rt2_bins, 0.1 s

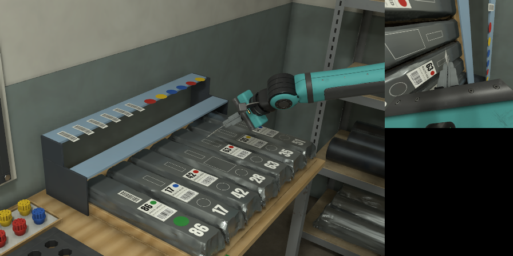R 763 19 180, 70 -23 -67, 64 -20 74, 0. Camera 509 1312 782, 25 -87 -43, -95 -30 5

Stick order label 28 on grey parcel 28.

0 125 141 121 129 130 128 255
